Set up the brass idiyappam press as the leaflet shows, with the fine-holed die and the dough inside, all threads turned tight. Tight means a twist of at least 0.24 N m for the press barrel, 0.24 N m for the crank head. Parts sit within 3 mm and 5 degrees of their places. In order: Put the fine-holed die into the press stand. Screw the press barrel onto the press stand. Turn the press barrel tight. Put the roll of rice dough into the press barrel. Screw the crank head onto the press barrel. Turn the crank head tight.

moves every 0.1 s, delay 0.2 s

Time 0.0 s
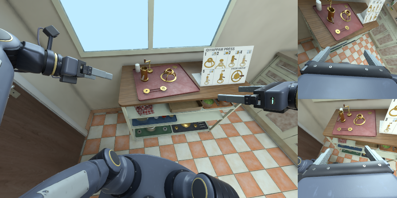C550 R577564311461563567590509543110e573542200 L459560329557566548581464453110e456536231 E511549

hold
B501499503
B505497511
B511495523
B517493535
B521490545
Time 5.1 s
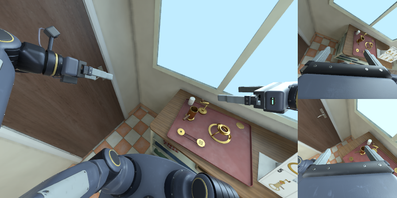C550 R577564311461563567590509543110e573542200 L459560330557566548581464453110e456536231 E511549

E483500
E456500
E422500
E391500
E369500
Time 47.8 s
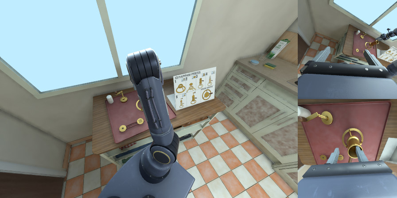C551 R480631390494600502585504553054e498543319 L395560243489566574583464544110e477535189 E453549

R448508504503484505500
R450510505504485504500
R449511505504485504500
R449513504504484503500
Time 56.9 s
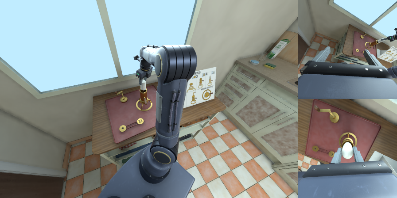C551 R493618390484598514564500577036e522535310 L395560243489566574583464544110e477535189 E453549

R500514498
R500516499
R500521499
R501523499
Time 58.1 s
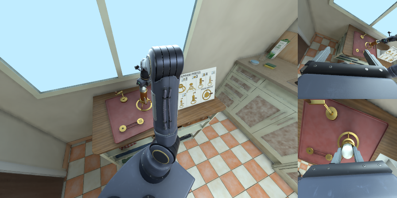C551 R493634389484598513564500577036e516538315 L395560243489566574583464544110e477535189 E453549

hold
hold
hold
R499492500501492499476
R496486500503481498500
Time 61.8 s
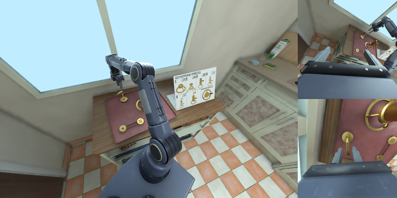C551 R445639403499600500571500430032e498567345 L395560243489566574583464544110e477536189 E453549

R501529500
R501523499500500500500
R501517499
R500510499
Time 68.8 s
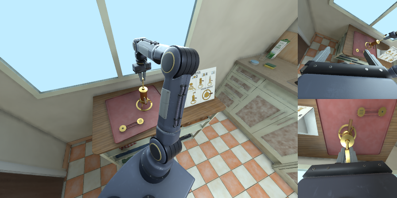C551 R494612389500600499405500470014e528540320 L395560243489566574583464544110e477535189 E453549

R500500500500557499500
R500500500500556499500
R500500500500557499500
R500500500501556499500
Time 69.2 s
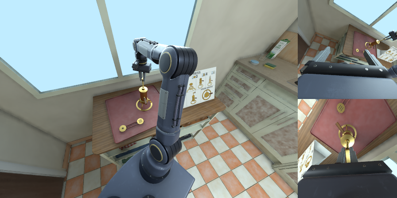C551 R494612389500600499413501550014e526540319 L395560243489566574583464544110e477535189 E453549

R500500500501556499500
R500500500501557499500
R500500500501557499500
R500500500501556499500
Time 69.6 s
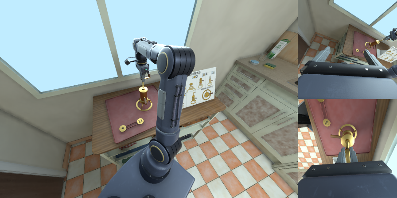C551 R494612389500600499468501595014e525539319 L395560243489566574583464544110e477535189 E453549

R500500500500557499500
R500500500500554499500
R500500499500545499500
R500500499500535500500
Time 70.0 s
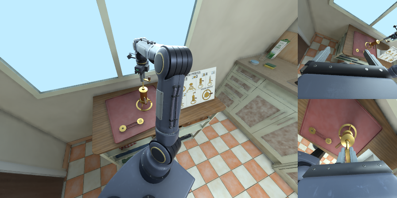C551 R494612389500600499557501582014e522539318 L395560243489566574583464544110e477535189 E453549

R500500499500531500500
R500501499500528499500e485499496
R500501499500522499500e469499492
R500501499500518499500e459501490
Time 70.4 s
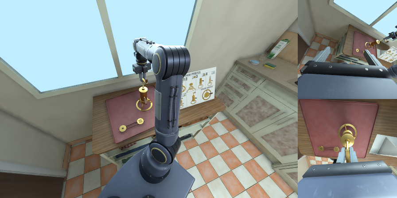C551 R494612389500600499589500546014e519538316 L395560243489566574583464544110e477535189 E453549

R500502499500515499512e459503491
R500501499501510499500e473503494
hold
R501501500500500500500
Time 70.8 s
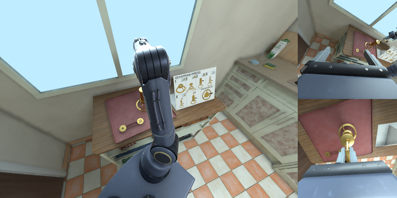C551 R494612389500600500597500526018e505539313 L395560243489566574583464544110e477535189 E453549

R502497500
R501485499
R500475498500498500500e498498496
R500481499500487500500e493500497
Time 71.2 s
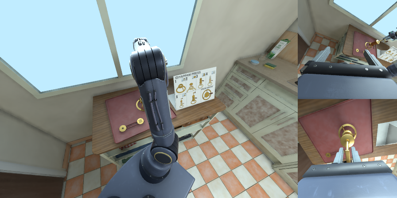C551 R494611389500600499597500526026e504539313 L395560243489566574583464544110e477535189 E453549

R500493499500474500500e498500499
R501499499500462500500
R502500499500453500500
R501499499500448500500
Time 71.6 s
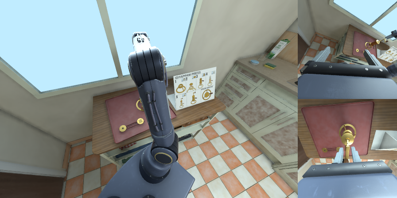C551 R494605389500600500582500557026e505538312 L395560243489566574583464544110e477535189 E453549

R501499499500446500500
R501499499500447500500
R501500499500448500500
R500499499500447500500
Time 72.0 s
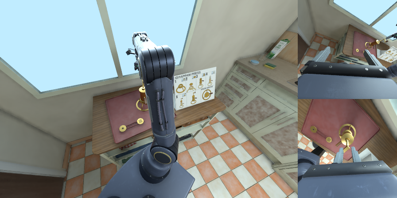C551 R494605389501600500519500598026e511538313 L395560243489566574583464544110e477535189 E453549

R500499499500447501500
R500499499499448501500
R501500499500448500500
R501499499500447500500
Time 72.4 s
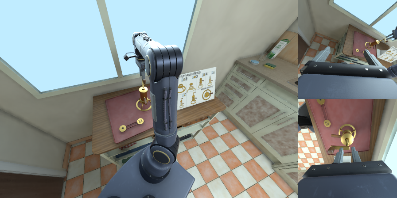C551 R494605389500600500453500588026e515538314 L395560243489566574583464544110e477535189 E453549

R501499499500446500500
R500499499500446500500
R500499499500447500500
R501499499500448500500
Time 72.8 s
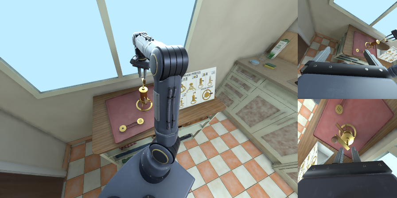C551 R494605389500600500404500529026e519538315 L395560243489566574583464544110e477535189 E453549

R501499499500447500500
R501499499500448500500
R500500499500448500500
R500500499500447500500
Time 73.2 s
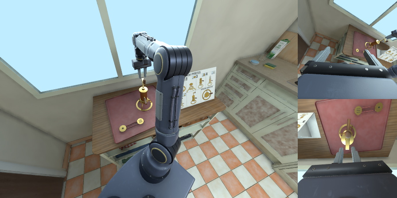C551 R494605389500600500412500453026e522538316 L395560243489566574583464544110e477535189 E453549

R500499498500447500500
R501499498500447500500
R501499499500447500500
R500499499500447500500
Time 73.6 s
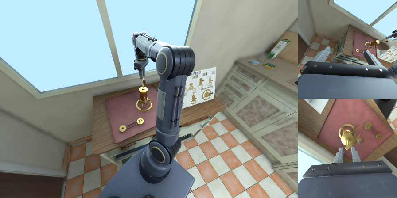C551 R494605389500600500480500402026e525539317 L395560243489566574583464544110e477535189 E453549

R500499499500448500500
R501499499500447500500
R501499499500447500500
R500499499500447500500
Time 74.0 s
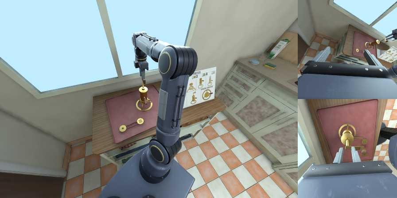C551 R494605389500600500554500416026e526539318 L395560243489566574583464544110e477535189 E453549

R500500499500447500500
R500500499500447500500
R501499499500448500500
R501499499500458501500
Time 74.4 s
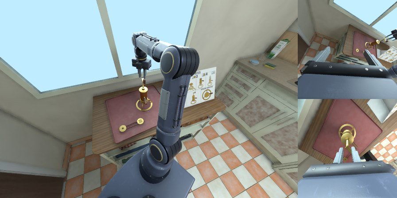C551 R494605389501600500598499479026e528540319 L395560243489566574583464544110e477535189 E453549

R500501499500469501500
R500510499500484500500
R500517499
R501516499
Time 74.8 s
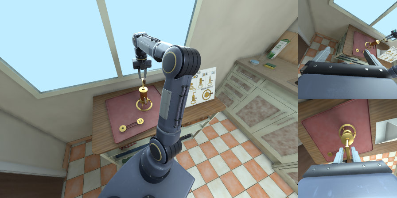C551 R494606389500600500597500524026e529540319 L395560243489566574583464544110e477535189 E453549

R501510499500500500500
R500504499
hold
hold
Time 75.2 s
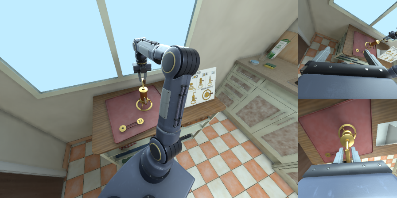C551 R494612389500600500597500526026e529540320 L395560243489566574583464544110e477535189 E453549

R501499499500500500474
hold
hold
hold
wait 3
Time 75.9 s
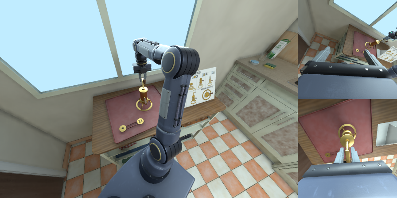C551 R494612389500600500597500526014e529540320 L395560243489566574583464544110e477535189 E453549

hold
R500500499500507500500
R500503499500519500500
R500505499500531500500
R500506499500541500500
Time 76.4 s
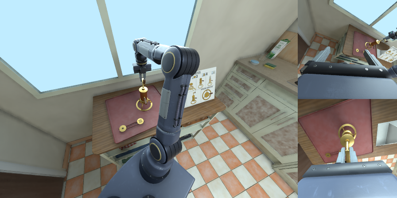C551 R494612389500600500597500522014e529540320 L395560243489566574583464544110e477535189 E453549

R500506499500546500500
R500506499500548500500
R500506499500548500500
R500506499500548499500
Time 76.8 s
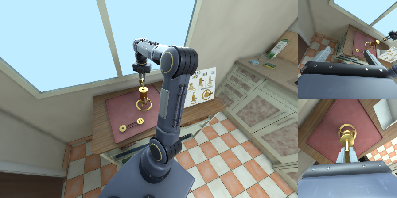C551 R494612389500600500592500460014e527540320 L395560243489566574583464544110e477535189 E453549

R500505499500548499500
R500505499500547499500
R499506499500547499500
R499506499500548499500
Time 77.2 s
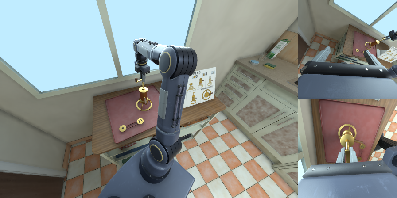C551 R494612389500600500544500410014e526540319 L395560243489566574583464544110e477535189 E453549

R499506499500548500500
R499505499500547500500
R499506500500547500500
R499506500500547500500
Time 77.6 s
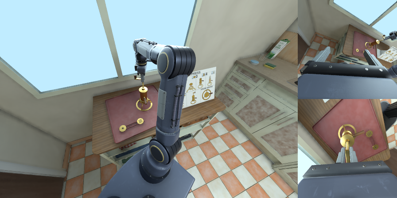C551 R494612389500600500475500403014e524539318 L395560243489566574583464544110e477535189 E453549

R499506500500548500500
R499506500500548500500
R500505500500548500500
R500506500500547500500
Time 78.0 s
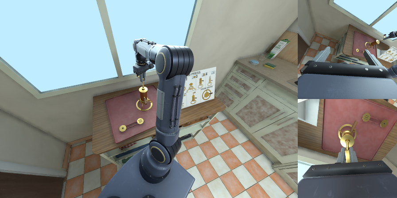C551 R494613389500600500419500442014e523539318 L395560243489566574583464544110e477535189 E453549

R500506500500548500500
R500506500500548500500
R500505500500549500500
R500505500500549500500
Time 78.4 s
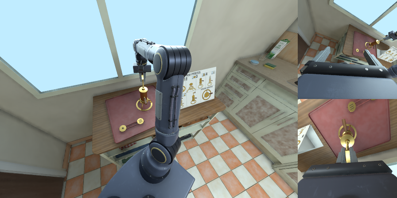C551 R494613389500600500400500498014e521539317 L395560243489566574583464544110e477535189 E453549

R500505500500547500500
R500506500500548500500
R500506500500548500500
R501505500500548500500
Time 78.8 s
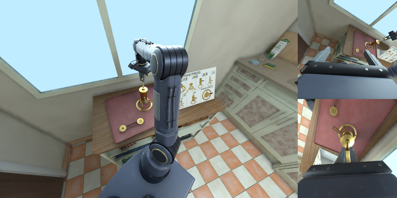C551 R494613389500600500429500570014e518538316 L395560243489566574583464544110e477535189 E453549

R501505500500547500500
R501505500500548500500
R501505500500548500500
R501505499500549500500
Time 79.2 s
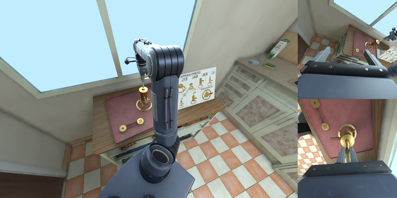C551 R494613389500600500482500598014e516538316 L395560243489566574583464544110e477535189 E453549

R501505499500546500500
R501505499500545500500
R501505499500539500500
R501505499500534500500
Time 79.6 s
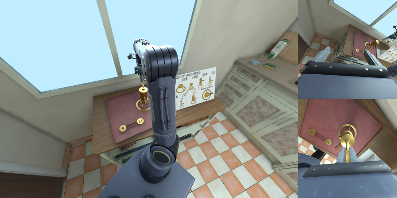C551 R494613389500600500556500583014e511538314 L395560243489566574583464544110e477535189 E453549

R500505499500528500500
R500505499500524500500
R500505499500522500500
R500505499500519500500
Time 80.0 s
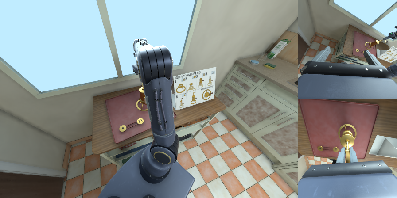C551 R494613389500600500587500549014e507538314 L395560243489566574583464544110e477535189 E453549

R500505499499516500500
R500505499499514500500
R500505499500510500500
hold
